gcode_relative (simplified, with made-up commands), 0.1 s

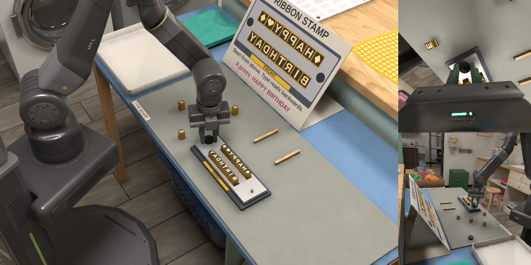R 328 -332 54, 0 0 -100, 68 -73 0, 25. Base. Camera -471 -849 1072, 57 39 -72, 56 -83 -1

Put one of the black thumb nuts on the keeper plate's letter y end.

G91 G1 X0.0 Y0.0 Z0.0 A0.0 B0.0 C-11.6 S0.4
